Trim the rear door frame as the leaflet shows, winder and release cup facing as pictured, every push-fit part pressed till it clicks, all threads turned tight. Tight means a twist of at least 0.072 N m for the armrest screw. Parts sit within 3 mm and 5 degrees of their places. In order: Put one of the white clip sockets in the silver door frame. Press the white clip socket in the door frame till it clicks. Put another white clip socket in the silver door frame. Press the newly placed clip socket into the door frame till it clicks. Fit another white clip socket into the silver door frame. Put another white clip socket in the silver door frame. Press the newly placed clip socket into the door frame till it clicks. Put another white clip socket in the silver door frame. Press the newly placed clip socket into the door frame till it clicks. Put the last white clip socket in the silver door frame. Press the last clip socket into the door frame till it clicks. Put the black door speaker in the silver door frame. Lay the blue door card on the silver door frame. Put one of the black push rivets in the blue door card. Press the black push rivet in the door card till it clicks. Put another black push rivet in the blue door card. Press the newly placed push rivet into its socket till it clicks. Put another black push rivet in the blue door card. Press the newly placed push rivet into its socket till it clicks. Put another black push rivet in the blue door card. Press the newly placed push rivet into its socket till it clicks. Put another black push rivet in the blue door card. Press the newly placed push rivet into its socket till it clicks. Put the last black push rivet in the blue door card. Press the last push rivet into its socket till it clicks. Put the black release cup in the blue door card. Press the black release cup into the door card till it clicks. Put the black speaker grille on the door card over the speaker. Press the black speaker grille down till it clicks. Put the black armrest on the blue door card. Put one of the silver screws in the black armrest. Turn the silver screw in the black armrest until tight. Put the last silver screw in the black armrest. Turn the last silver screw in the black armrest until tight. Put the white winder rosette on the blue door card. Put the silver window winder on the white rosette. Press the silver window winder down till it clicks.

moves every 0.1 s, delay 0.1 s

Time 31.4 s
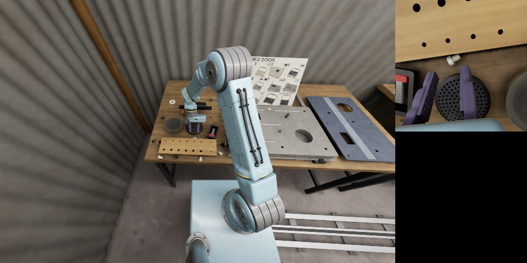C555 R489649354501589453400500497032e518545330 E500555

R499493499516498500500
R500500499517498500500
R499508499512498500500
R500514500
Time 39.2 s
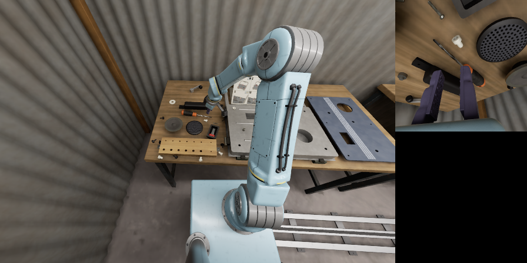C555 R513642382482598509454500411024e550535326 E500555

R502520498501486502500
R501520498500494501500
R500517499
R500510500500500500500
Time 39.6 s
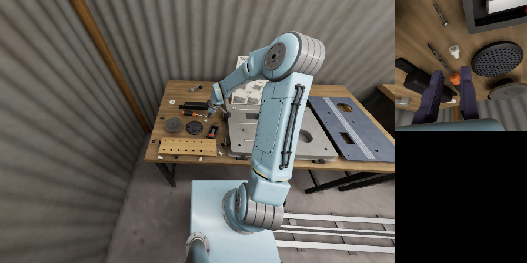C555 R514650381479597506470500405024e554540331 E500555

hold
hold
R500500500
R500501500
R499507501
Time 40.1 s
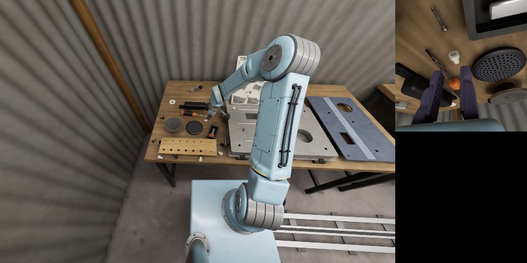C555 R514652381479597507470500405024e553541332 E500555

R497513502500499501500
R497516502501499502500
R498515502501499501500
R498512501
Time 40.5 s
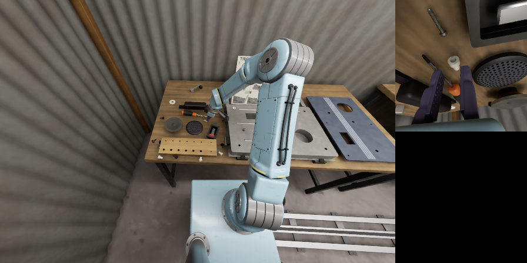C555 R513658381477597507471500404024e553545336 E500555

R499508501
R500509500
R500511499
R499510500
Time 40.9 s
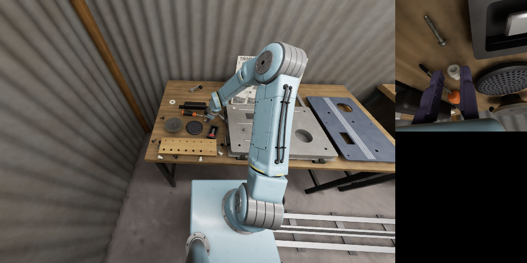C555 R513662381477597507472500404024e553547338 E500555

R500506500
hold
R500501500
R500500500500500501476
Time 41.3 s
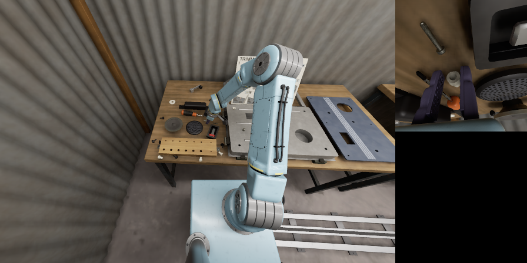C555 R513664382477597507472500404024e552548339 E500555

hold
R501500500500500500500
hold
hold
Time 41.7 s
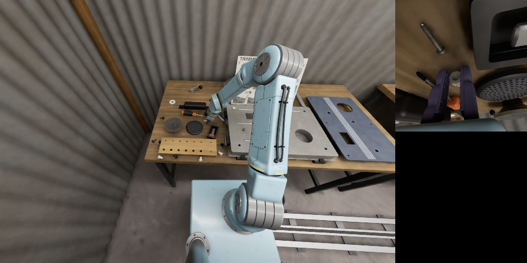C555 R513664382477597507472500404016e553548340 E500555

R500500500
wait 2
R500491500
R501480499500500499500
R504467491498499494500
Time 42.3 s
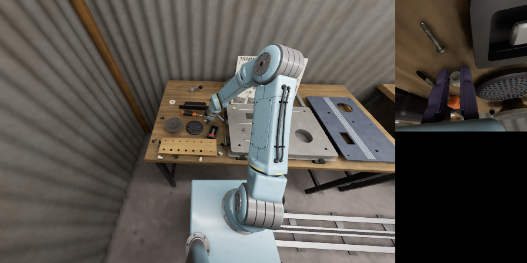C555 R513662382477597507472500404016e553548339 E500555

R508457483496498489500
R513453472494496482500
R518454465493495475500
R518463463492495471500
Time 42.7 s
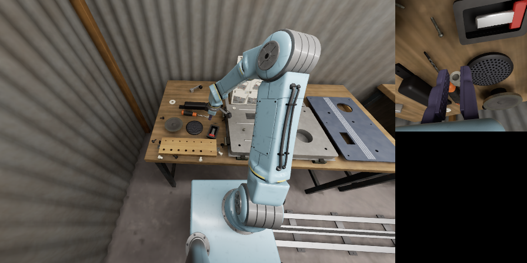C555 R518643373497600501476500403016e543531320 E500555

R519473464491495469500
R519484466492494466500
R519492467493494464500
R518497469493494464500
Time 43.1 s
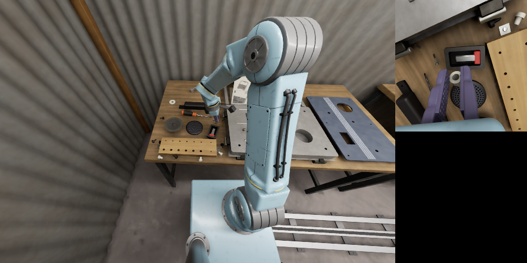C555 R526632358543590493484500401016e530528312 E500555

R518498469494494465500
R517499468496494467500
R517501466496494468500
R517504466497495470500
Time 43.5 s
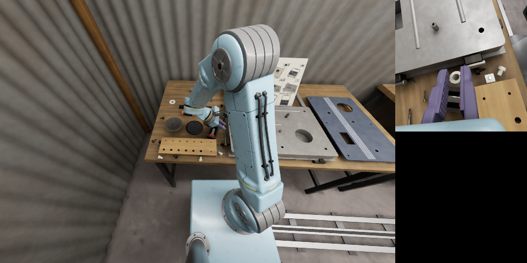C555 R534632344582557494492500400016e514533314 E500555

R517507468498496474500
R520514475498497481500
R520519485499498489500
R518519492
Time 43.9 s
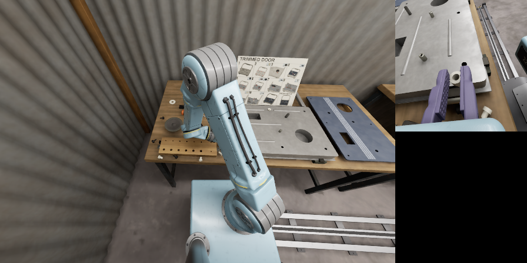C555 R542635333596529498498500400016e504541319 E500555

R512514497500500499500
R507508499
hold
hold
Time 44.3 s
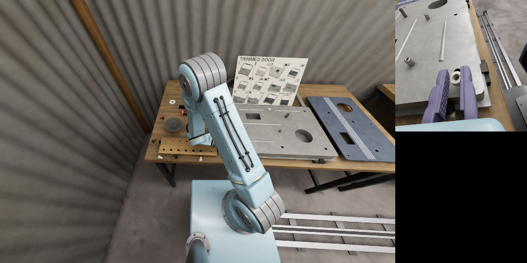C555 R548641331597524498498500400016e502548324 E500555

R500500500
R501501500
R508502501501500500500
R515503503502500500500
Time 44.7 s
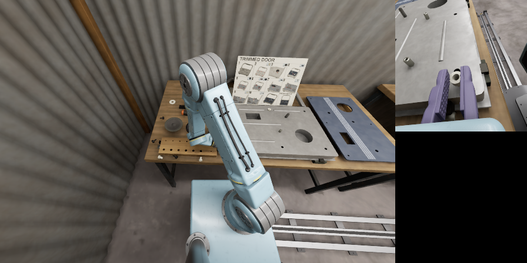C555 R548641331597525499498500400016e502548325 E500555

R518503503502500500500
R516503502502500500500
R510504501
R503506501
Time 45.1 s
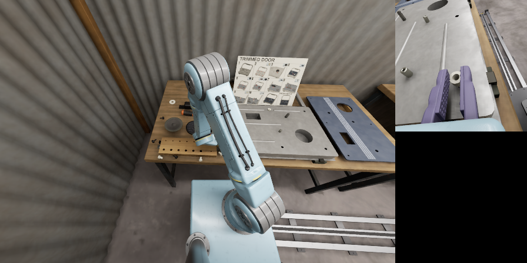C555 R555643332597525499498503400016e504549328 E500555

R500509500
R500513501
R501514502
R502511502
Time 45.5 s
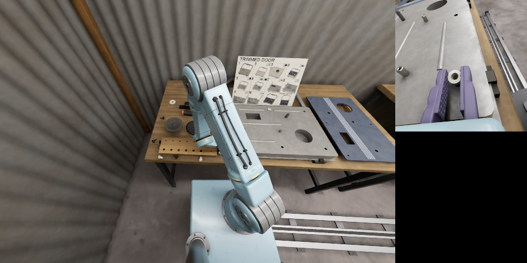C555 R555647332597524499498503400016e503553330 E500555

R501504500500500500500
R501501500
hold
hold
R501501500500500499510
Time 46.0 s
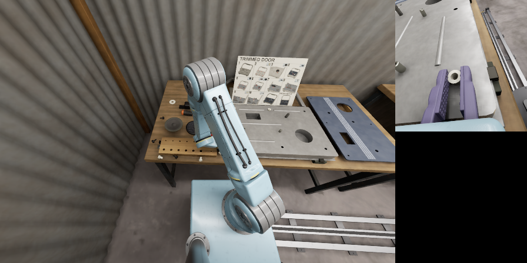C555 R555647332597525500499504400016e503553331 E500555

R501501500500500499507
hold
hold
R501498500499504507500
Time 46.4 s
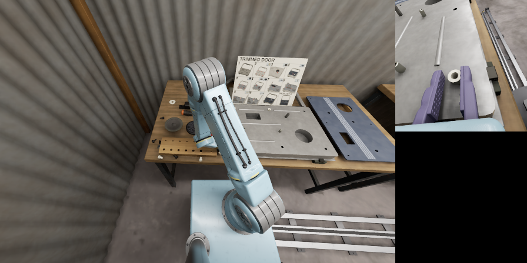C555 R555647332597525499498504400023e503553331 E500555

R501493498499510520500
R500490498500512523484
R499491499500507513500
R499497500
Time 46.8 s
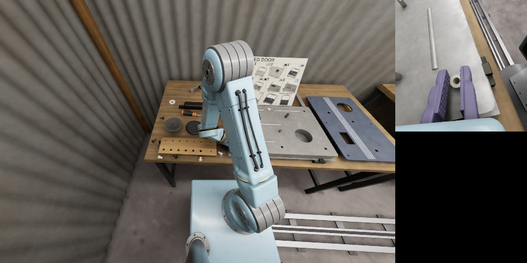C555 R555644332587548487485500401005e518540325 E500555

R499503499
R500507500
R500508500
R500508500e501506507
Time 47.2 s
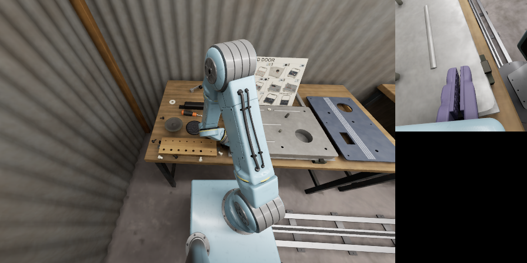C555 R555646331587548486485500401004e518541326 E500555

R500509501e502506507
R500509501
hold
hold
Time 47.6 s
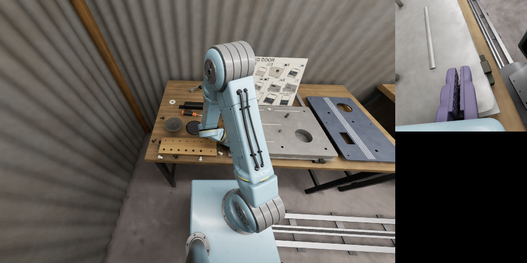C555 R555646331588546487484501401005e517542328 E500555

R500502501
R498495501499498504508
R485489500500494507500
R469486499501488510522
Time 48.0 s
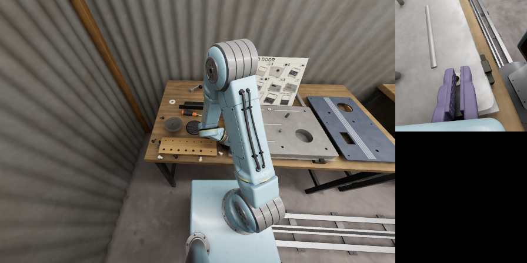C555 R554644331586549488486500401012e518540326 E500555

R451492498500480515500
R439500497499475519500
R434504496498474520500
R432505496496473521500
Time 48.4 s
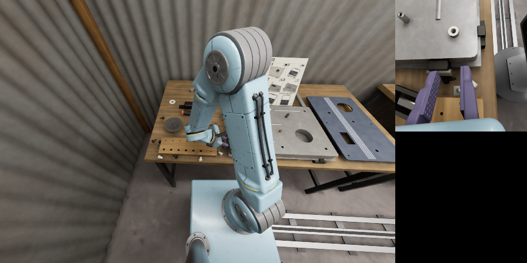C555 R532642330572568513518500402030e517531312 E500555

R432504495493474520500
R432504494491474519500
R430504493489473518500
R431503493488473518500
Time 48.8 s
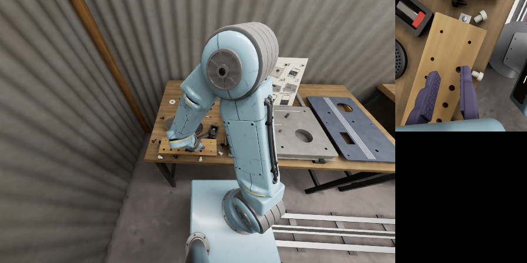C555 R502644326542587527556499417030e516527303 E500555

R433503493487474516500
R433503492485474514500
R433504492484474513500
R440504492484476511500e496522536
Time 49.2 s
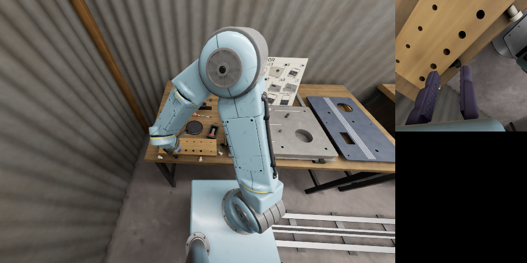C555 R470645321510598515586499450030e514531309 E500555

R451508494486480508500
R467512496490487505500
R481515497494493503500
R493514499498497501500
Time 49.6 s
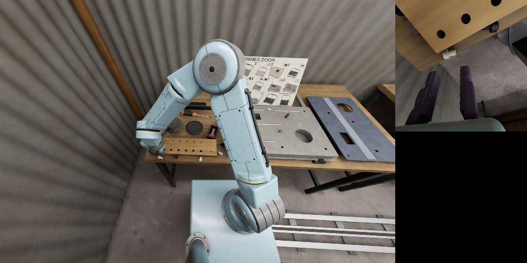C555 R454650318501600501595500470030e510540321 E500555

R499509500
hold
hold
hold
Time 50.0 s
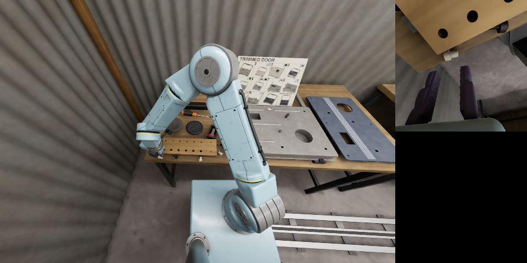C555 R454652318500600500596500471030e509542322 E500555

R500505501
R500509502
R500512503
R500512502
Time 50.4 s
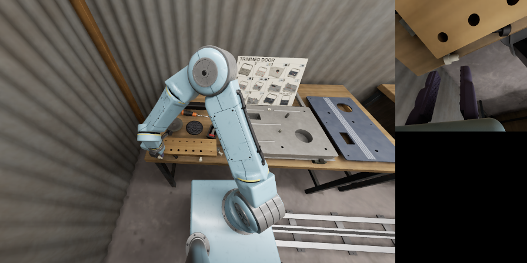C555 R454655319500600500596500471030e508543323 E500555

R500511501
R500510500
R500513500
R500514500
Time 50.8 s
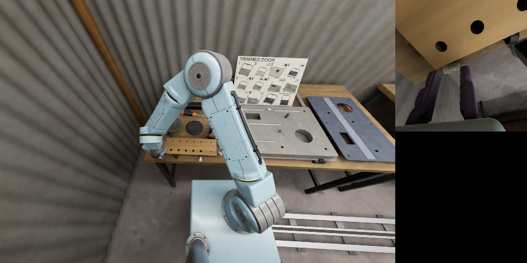C555 R454660319500600500596500471030e505546325 E500555

R500512500
R500508500
hold
hold
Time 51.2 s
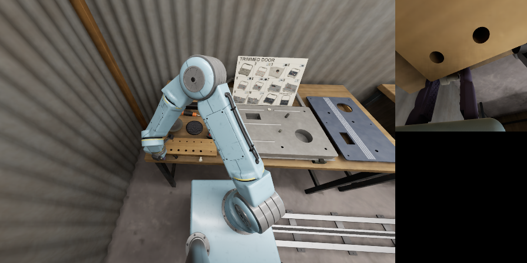C555 R454664319500600500596500471030e503548326 E500555

R500500500499500501471
R500500500
hold
hold
